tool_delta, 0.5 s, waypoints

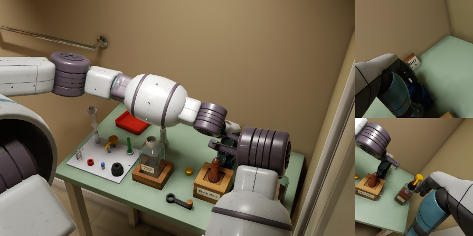R 203 663 570, 0 100 0, 57 0 82, 119, tips 21 -14 152, 30 130 154, 6 130 155. L 171 860 887, 0 100 -1, -50 -1 -86, 59, tips 22 -18 153, 34 -97 155, 8 -98 155. Camera 918, 0 62 78, 100 0 0

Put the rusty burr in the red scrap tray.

R500500500 L500500490500500500501t500498500i499500500m501501500
